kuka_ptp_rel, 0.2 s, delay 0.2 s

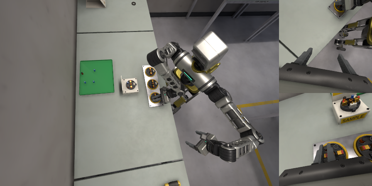R joints 123 -5 -113 122 -96 93 153, 356 -35 41, 62 -37 -69, -52 -85 -1, 11. L joints 122 74 -96 100 -55 99 -55, 379 306 177, 0 -42 -91, -100 -1 0, 84. Torso joints 297. Base. Camera 700 60 953, -29 -21 -93, -77 63 10

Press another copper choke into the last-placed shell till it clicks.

R: PTP_REL {A1 -0.07, A2 0.04, A3 0.07, A4 -0.16, A5 0.13, A6 -0.04, A7 -0.37}
